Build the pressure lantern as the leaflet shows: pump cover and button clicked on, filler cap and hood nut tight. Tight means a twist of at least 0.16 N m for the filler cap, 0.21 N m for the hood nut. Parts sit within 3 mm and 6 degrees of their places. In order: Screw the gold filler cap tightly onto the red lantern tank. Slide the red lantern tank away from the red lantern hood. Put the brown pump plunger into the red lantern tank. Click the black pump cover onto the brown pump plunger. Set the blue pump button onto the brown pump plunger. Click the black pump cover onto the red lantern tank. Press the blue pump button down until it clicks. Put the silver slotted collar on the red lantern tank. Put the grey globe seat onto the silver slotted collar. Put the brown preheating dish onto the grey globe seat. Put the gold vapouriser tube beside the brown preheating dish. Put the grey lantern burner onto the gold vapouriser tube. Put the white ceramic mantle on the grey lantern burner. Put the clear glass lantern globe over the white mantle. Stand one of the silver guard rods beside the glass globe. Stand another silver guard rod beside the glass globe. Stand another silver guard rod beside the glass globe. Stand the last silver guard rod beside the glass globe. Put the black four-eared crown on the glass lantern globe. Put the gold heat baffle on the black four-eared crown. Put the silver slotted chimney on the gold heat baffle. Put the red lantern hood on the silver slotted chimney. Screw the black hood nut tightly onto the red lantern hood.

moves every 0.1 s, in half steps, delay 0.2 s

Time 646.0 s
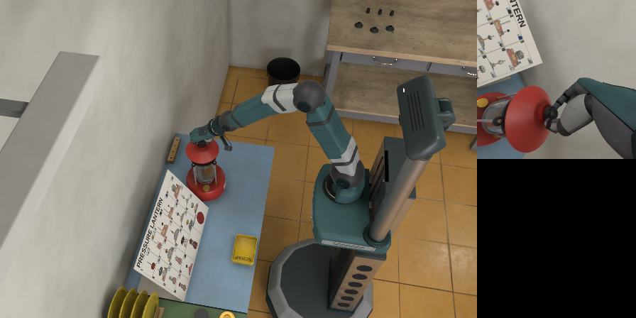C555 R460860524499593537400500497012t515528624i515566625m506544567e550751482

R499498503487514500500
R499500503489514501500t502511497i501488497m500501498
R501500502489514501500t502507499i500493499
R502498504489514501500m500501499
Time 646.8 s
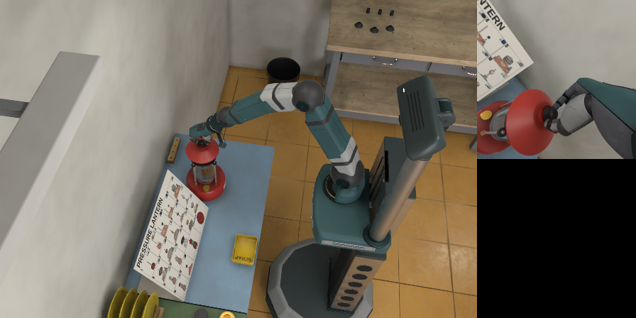C555 R460860524503598521401500516014t514527624i515566626m506545563e549752483

hold
R501500502498502501500
hold
hold
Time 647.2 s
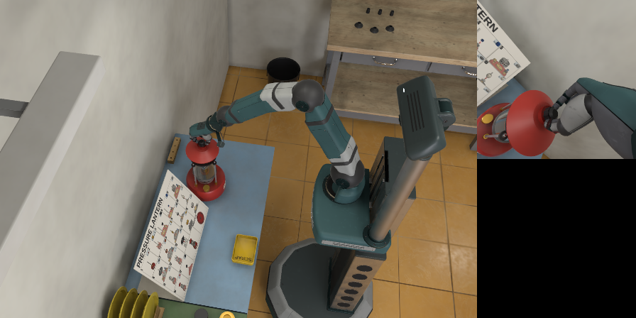C555 R460860524504598517402500521014t514527624i515566625m506545563e549752484

hold
R501500502497504499500
R501500502496506500500
R501500502494510501500
R501500502492512502500
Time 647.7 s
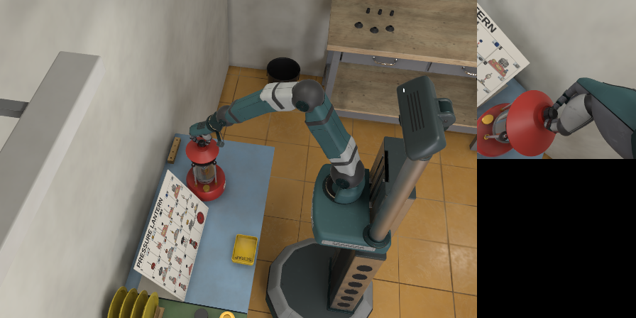C555 R460860524504599516403500523014t515527624i515566625m506545563e549752484

R501500502490514503500
R501500502491514504500
R502500504491514504500
R502500504491514504500
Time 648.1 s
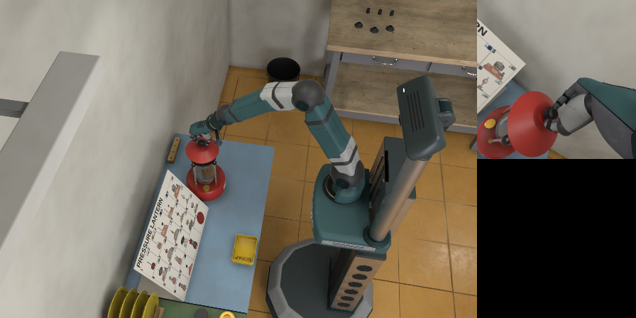C555 R460860524503599510405500531014t515527624i515566625m506545563e549752484

R501500502490514503500
R501500502490514503500
R502500504491514504500
R502500504493512504500
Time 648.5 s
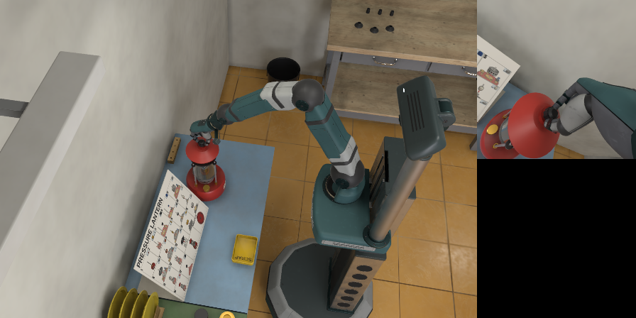C555 R460860524502600503408500540013t515527624i515566625m506545563e549752484

R501500502493510504500
R501500502495508503500
hold
R501500502498502501500t503508498
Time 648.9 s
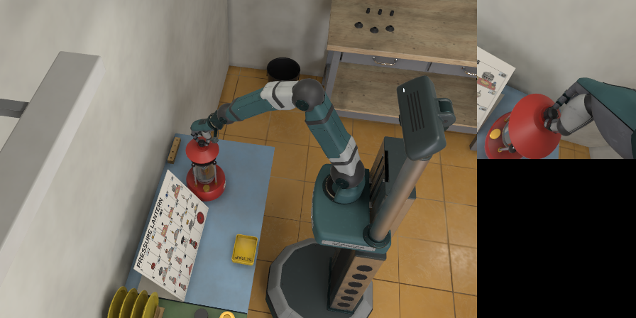C555 R460860525499600498412500548013t514527624i515566625m506545563e549752485

hold
hold
hold
R500500500498502501500
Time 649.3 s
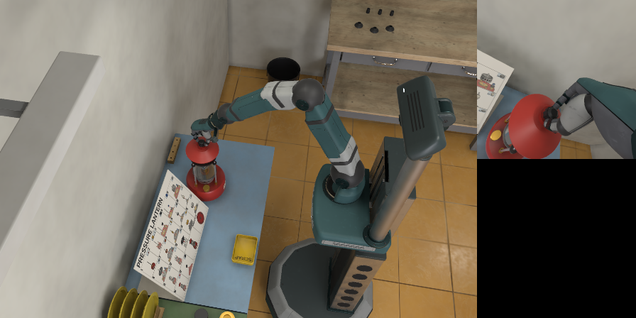C555 R460860525499600497413500549013t516527624i515566625m506545563e549752485

R500500500498504501500
R501500502496508504500
R501500502494510505500
R503500501492514506500
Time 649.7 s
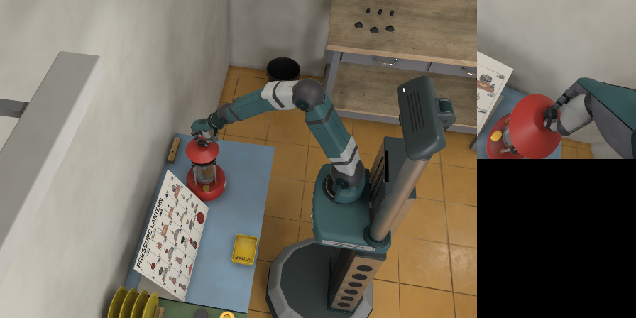C555 R460860525498600496414500550013t516527624i515566625m506545563e549752485

R501500502491514504500
R501500502489516505500
R503500501490516507500
R503500501491516509500
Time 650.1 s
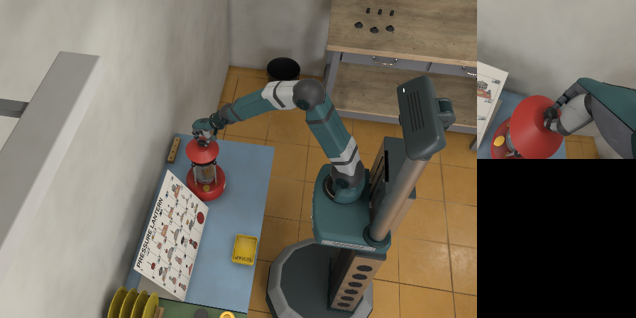C555 R460860525494599491419500558013t516527624i515566625m506545563e550752485

R503500501493516508500
R503502501492514506500
R501502502492512506500
R501500502496510504500
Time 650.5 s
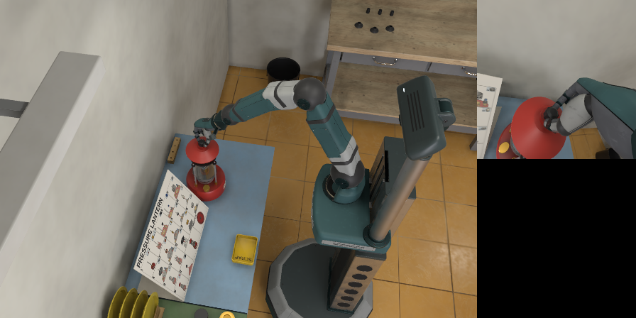C555 R461860525486598486426500567013t516527624i515566625m506545563e550752485

R501500502497506504500t500507498
hold
hold
hold
